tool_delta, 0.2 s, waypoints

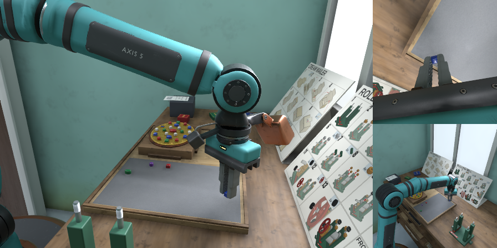R 95 326 472, 0 100 -1, -61 1 79, 11. Camera 389, 1 35 94, 100 -1 0

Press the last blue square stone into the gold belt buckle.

R481574479500500495489
